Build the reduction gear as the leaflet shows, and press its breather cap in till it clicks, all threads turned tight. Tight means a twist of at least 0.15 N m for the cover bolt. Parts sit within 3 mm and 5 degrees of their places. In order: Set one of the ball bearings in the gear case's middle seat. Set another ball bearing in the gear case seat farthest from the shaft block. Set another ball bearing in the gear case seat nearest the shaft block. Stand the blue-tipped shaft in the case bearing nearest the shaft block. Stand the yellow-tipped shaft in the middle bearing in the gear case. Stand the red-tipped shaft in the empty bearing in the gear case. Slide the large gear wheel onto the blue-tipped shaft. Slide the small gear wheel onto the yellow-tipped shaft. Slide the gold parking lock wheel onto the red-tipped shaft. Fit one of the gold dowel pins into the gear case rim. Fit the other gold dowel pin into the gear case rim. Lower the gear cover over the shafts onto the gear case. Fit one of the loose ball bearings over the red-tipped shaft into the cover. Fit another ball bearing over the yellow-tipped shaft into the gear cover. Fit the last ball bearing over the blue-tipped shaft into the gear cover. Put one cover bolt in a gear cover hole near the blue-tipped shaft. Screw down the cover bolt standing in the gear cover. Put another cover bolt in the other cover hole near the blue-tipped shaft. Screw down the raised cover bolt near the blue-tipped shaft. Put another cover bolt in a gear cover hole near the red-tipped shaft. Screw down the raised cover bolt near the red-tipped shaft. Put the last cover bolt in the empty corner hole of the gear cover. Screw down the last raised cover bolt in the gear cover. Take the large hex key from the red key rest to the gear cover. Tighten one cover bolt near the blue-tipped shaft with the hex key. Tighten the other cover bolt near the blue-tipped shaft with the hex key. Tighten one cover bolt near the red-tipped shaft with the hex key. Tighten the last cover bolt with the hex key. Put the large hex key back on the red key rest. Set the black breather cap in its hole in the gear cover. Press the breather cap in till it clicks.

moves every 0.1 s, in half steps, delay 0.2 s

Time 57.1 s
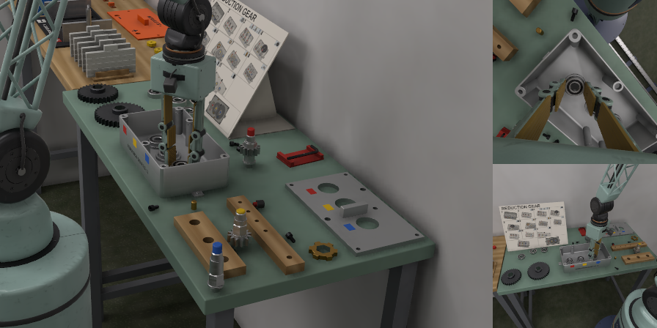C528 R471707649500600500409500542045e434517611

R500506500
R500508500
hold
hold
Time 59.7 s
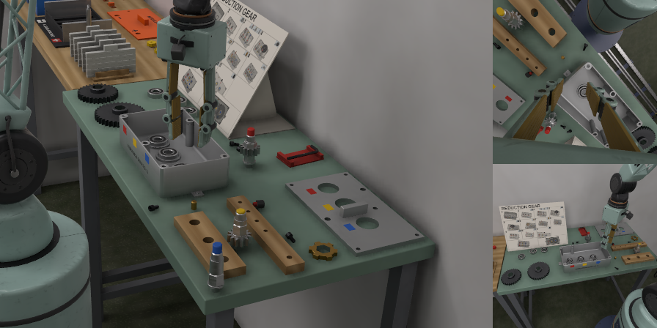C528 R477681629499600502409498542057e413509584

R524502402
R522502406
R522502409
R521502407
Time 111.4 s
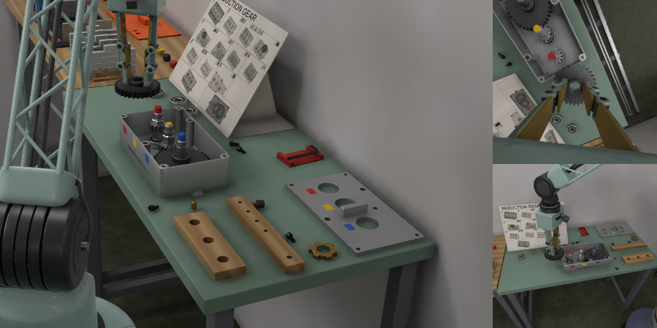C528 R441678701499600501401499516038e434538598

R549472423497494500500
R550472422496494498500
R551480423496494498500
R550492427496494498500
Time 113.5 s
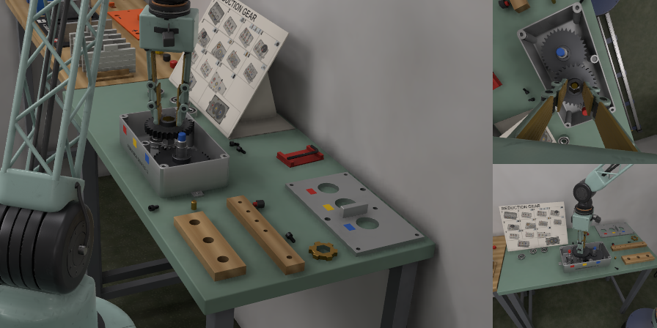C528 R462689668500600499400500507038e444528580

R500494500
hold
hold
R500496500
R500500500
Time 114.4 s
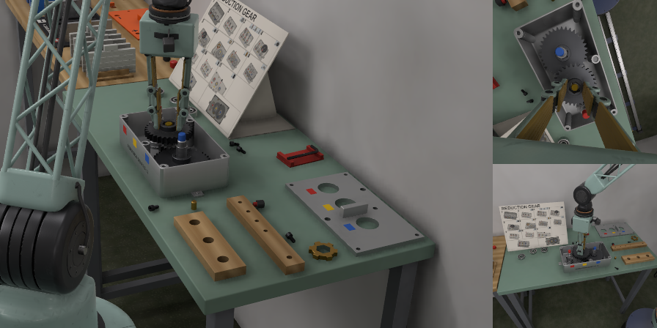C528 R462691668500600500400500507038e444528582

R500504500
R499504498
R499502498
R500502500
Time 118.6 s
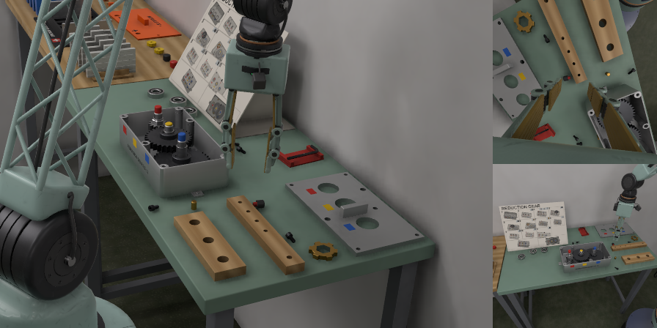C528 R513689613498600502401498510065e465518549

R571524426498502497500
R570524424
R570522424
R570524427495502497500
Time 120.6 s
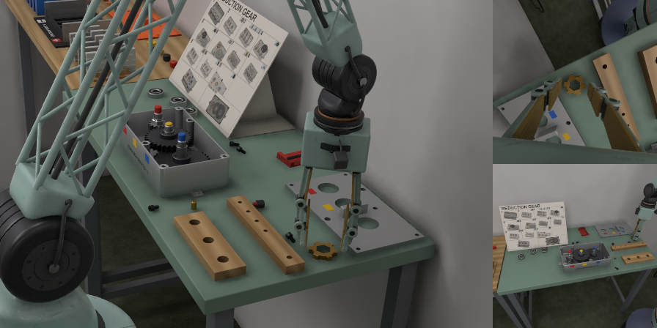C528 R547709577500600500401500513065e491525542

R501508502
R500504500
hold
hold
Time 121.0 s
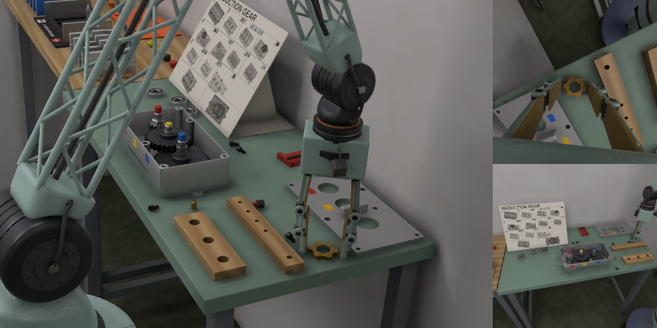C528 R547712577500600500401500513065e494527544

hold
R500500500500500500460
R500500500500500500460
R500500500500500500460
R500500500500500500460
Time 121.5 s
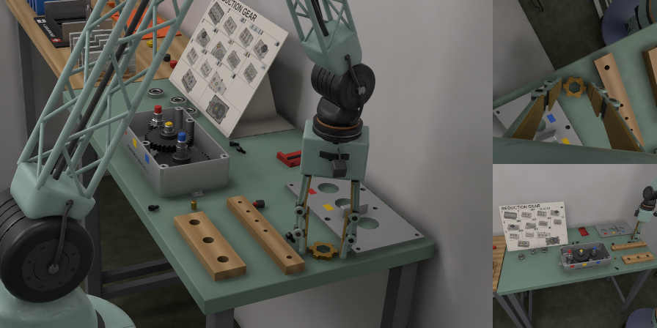C528 R547712577500600500401500513057e494527544

R500500500500500500490
R500500500500500500490
R497488505500500500490
R490468510
R476456527
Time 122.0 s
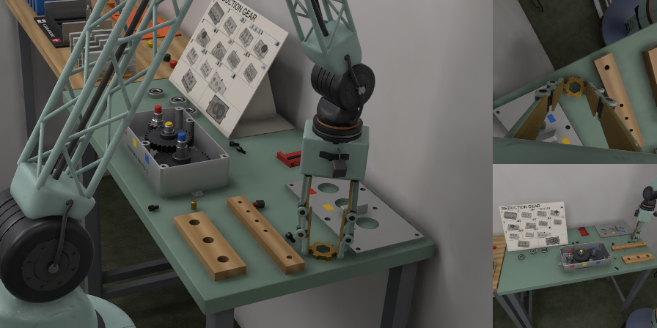C528 R547711577500600500401500513055e493526544

R459456551
R442462569
R435470575
R433476576502498503500
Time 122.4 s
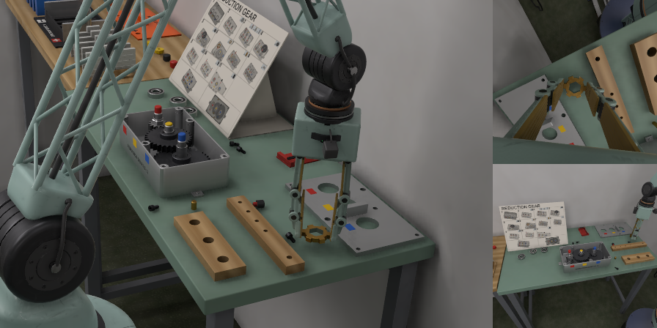C528 R541704583501600500401501513055e485523543

R433476576
R433474576504498505500
R433474579
R434476578
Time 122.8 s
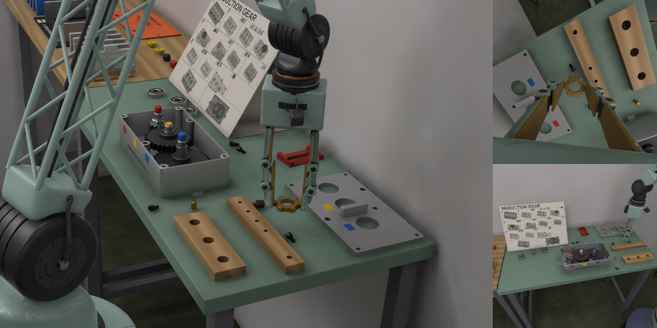C528 R527697600502600498401502512055e474521549

R434478578504498505500
R434476578
R433476579502498503500
R433476579502498503500
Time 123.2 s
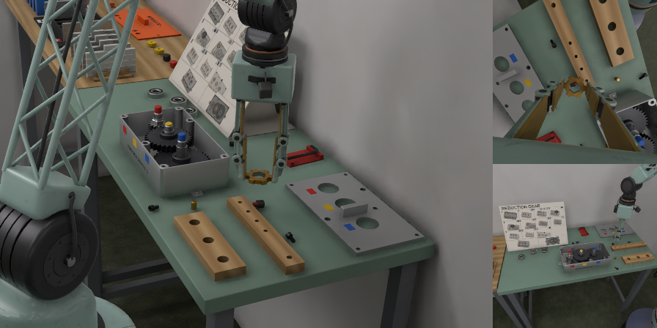C528 R510691619501600499401501511055e463520555

R433476579
R434476578504498505500
R434476578
R434476578
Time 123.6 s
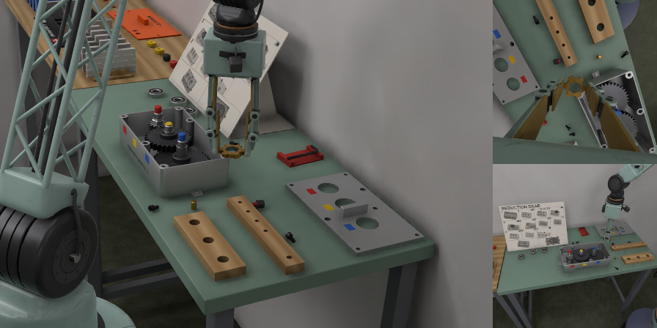C528 R497686634502600498401502510055e457520559

R433476579502498503500
R434476578
R434476578
R433476579
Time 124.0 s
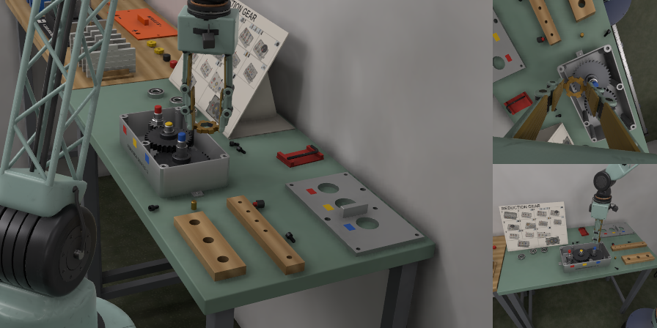C528 R483681651501600499400501509055e451522566

R434476581502498503500
R435480579
R437488578
R442502569
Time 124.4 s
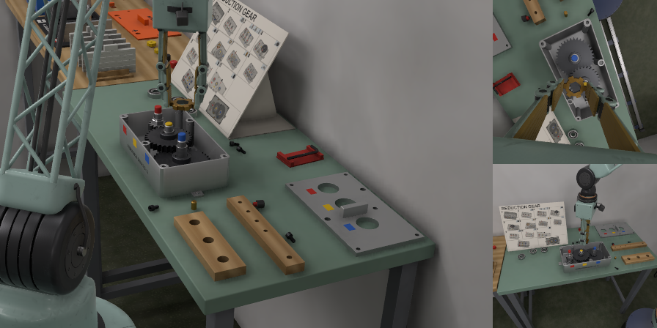C528 R466674670501600498400501508055e443526576

R456524553504498502500
R472538535
R490540516
R500532503
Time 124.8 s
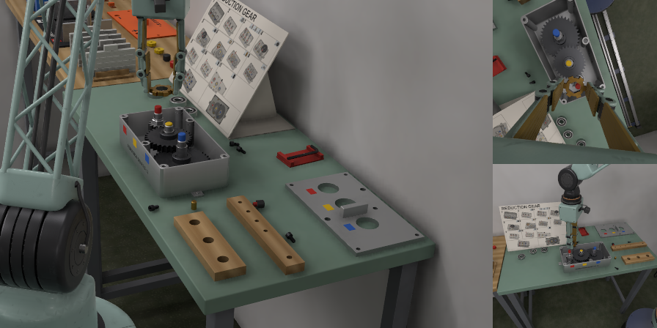C528 R455675682501600498400501507055e440529584

R502520499
R500510500
R501504502
hold
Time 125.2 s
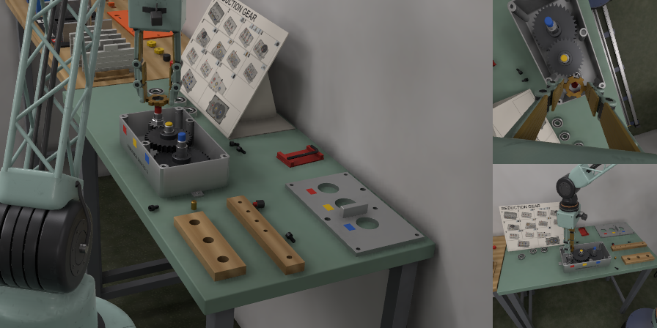C528 R454682684500600500400500507055e440531587

hold
hold
R502516499
R500534497
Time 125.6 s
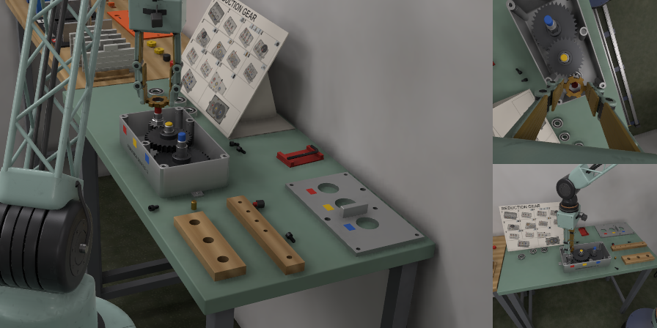C528 R454683684500600500400500507055e440532588

R500538500
R500528500
R500518500
R500512500
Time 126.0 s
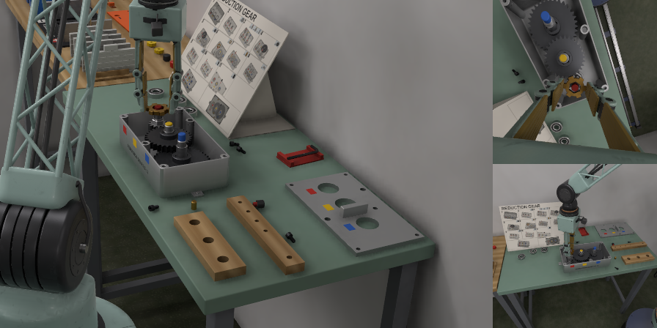C528 R454689684500600500400500507055e441534591

hold
hold
hold
hold
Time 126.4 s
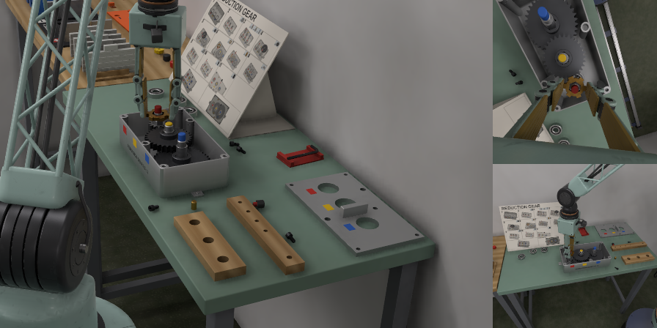C528 R454692684500600500400500507055e441534592

R500500500
R500504500
R500508500
R500508500
R500508500
R500508500
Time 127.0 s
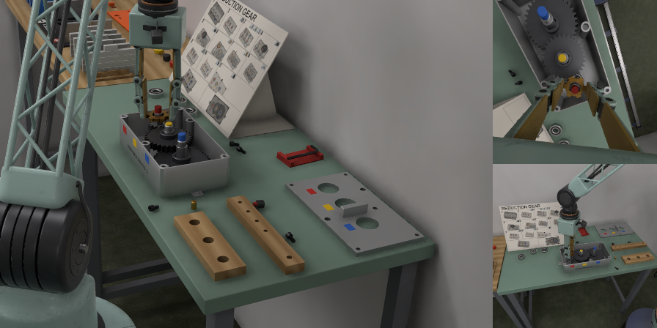C528 R454693684500600500400500507055e441535593

R500508500
R500506500
R500504500
R500504500
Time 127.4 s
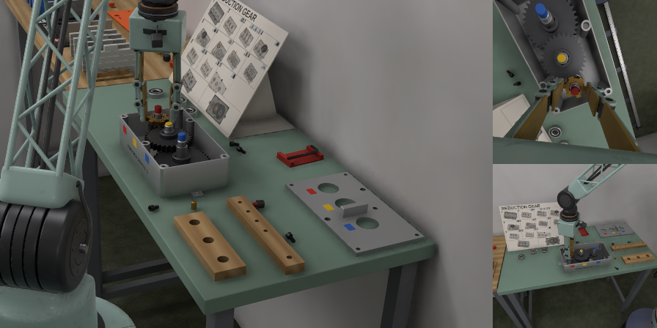C528 R454695684500600500400500507055e441536594

R500504500
R500504500
hold
hold
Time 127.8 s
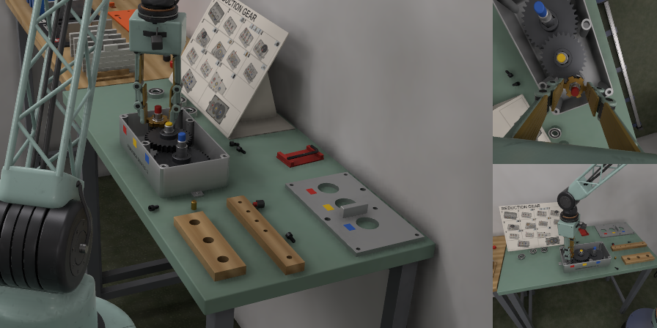C528 R454696684500600500400500507055e441536594

R500502500500500500510
hold
hold
hold
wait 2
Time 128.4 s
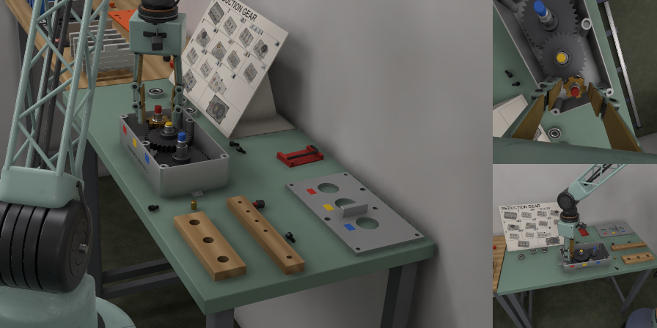C528 R454696684500600500400500507065e441536594

R500486500
R499462498
R504438486
R512426467
R522436441
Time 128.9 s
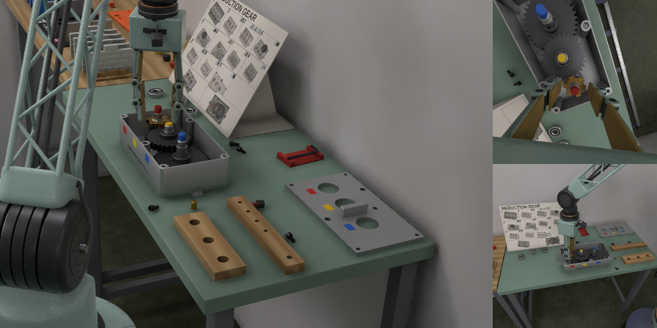C528 R454692684500600500400500507065e441535592

R531462417
R536486405
R537498399
R537504399
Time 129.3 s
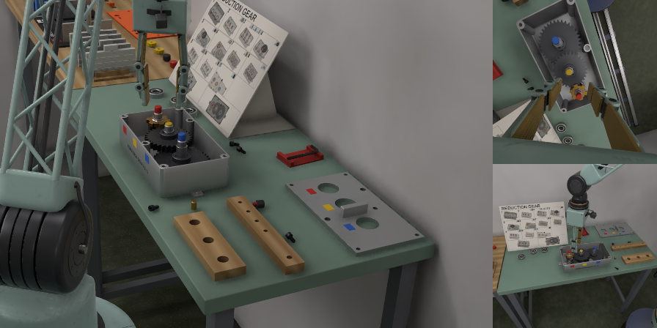C528 R460679669500600501400500507065e442524573

R539508398
R539508398
R537506399
R537506399
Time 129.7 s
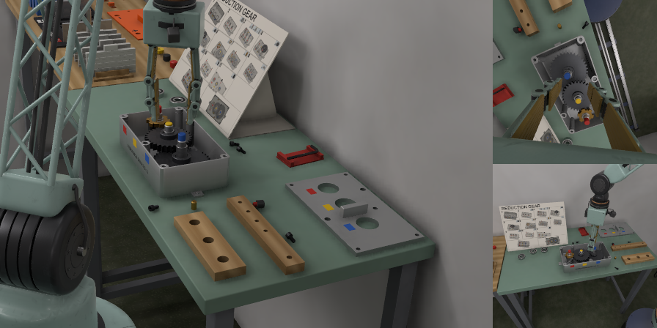C528 R468680647499600502400499507065e444518558

R539510398
R535522403
R531542411
R526560433
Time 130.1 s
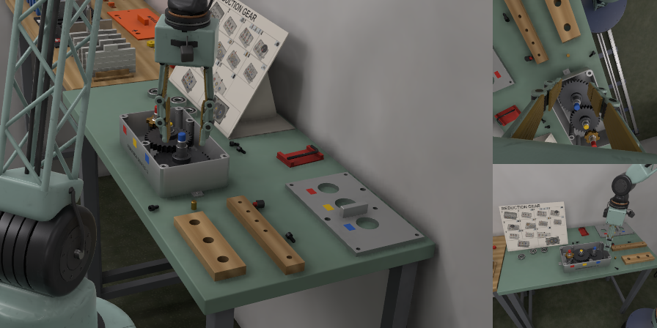C528 R476682625499600502400499507065e446514545

R514570460
R505566483
R501554494
R502534499
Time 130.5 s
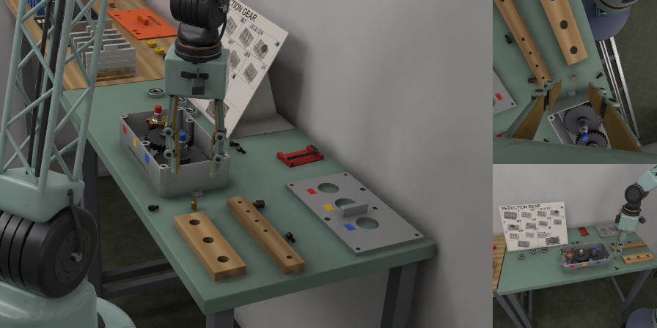C528 R480695613499600501400499507065e451516550

R500520500
R500510500
hold
hold
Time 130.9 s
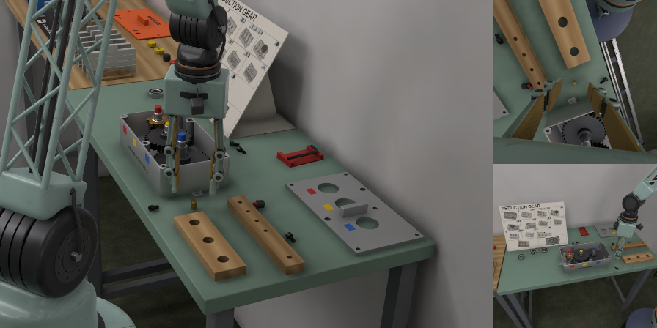C528 R481701613500600500400500507065e453518555

hold
R500516500500500500473
R500532500
R500536500
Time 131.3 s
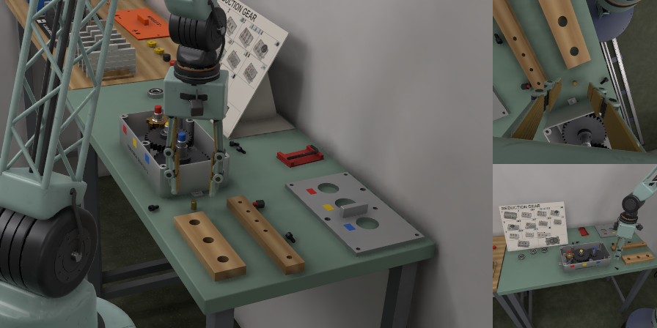C528 R481703613500600500400500507065e454518556

R500524500
R500516500
R500510500
hold
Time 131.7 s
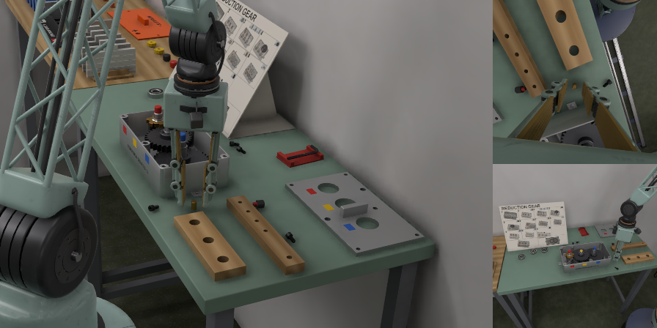C528 R481709613500600500400500507038e456521561

hold
hold
R500500500500500500462
hold
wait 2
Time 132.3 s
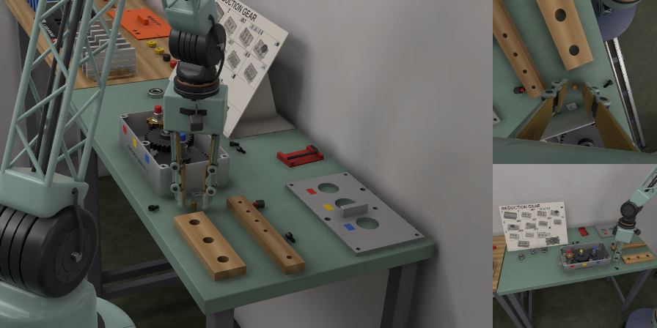C528 R481710613500600500400500507038e457521562

hold
hold
hold
hold
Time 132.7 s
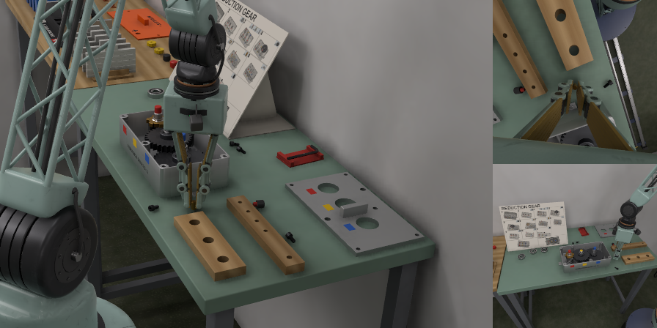C528 R481710613500600500400500507010e457521562

R500488500
R500468500
R500442500
R498422501
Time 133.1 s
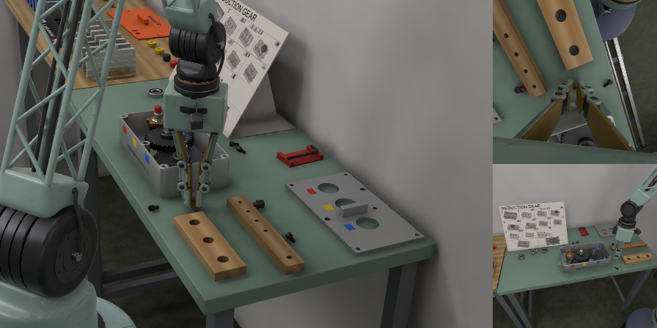C528 R481708613500600500400500507010e456521561

R490414513
R477416529
R465436549
R450464565
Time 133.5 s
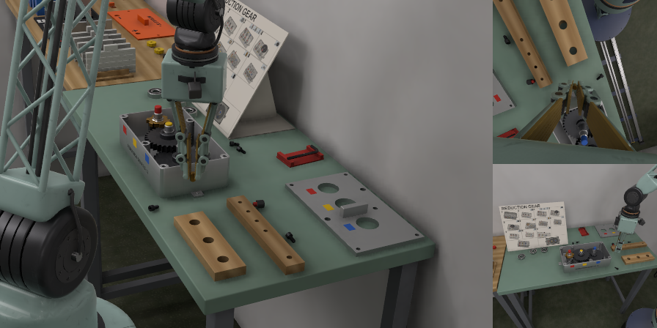C528 R478688616501600501400501507010e447514545

R441490577
R438504580
R439510577
R440512576
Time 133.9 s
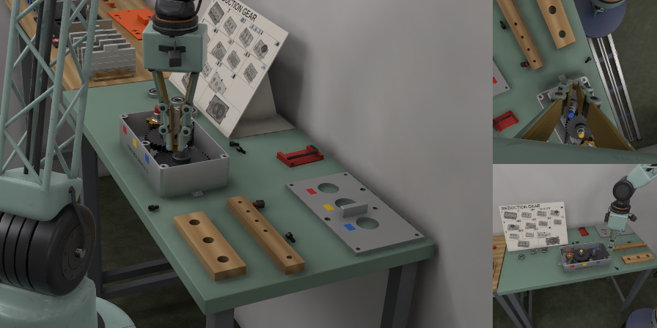C528 R467684631502600499400502507010e442515552

R445512569
R455512559
R465512546
R473510534
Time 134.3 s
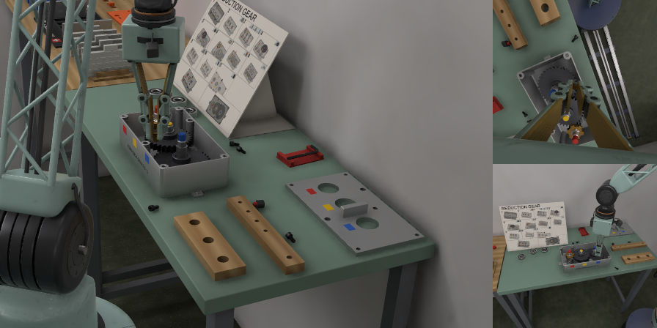C528 R456686644501600499400502507010e439518561

R483510521
R492508512
R497506505
hold
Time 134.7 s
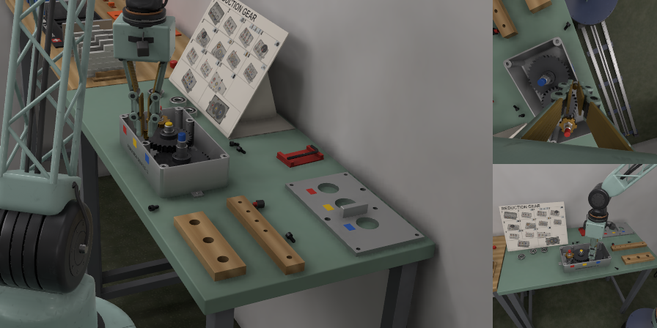C528 R451688650501600499400501507010e438521567

hold
hold
hold
R500504500
R500508500
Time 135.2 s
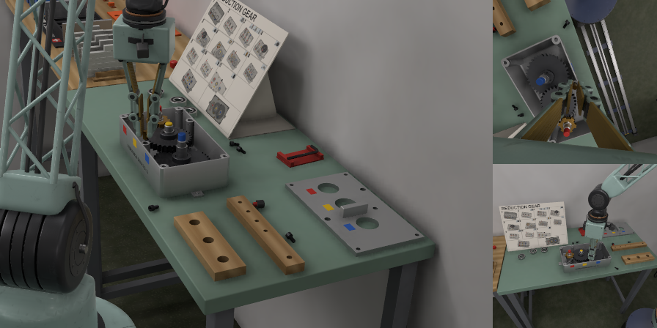C528 R451688651500600500400500507010e438521567

R500508500
R500508500
R500508500
R500510500
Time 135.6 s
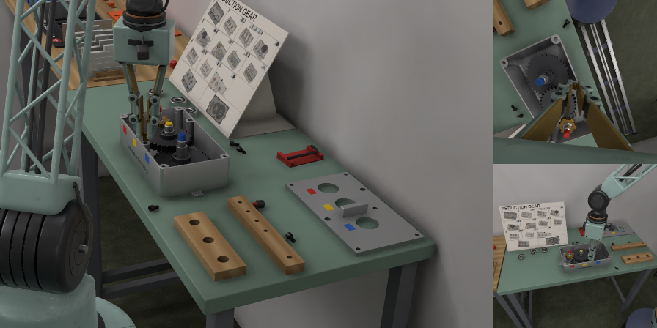C528 R451690651500600500400500507010e438521569

R500508500
R500508500
R500506500
R500506500
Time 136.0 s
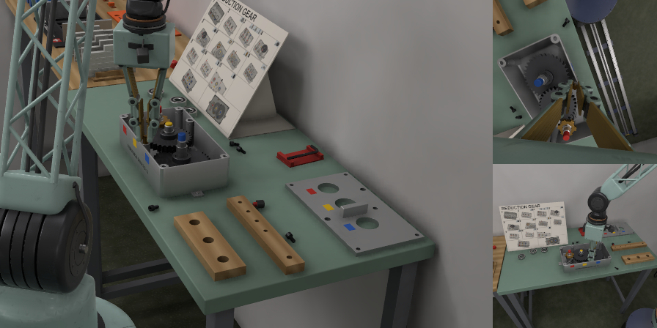C528 R451692651500600500400500507010e438522570

R500506500
hold
R500502500
hold
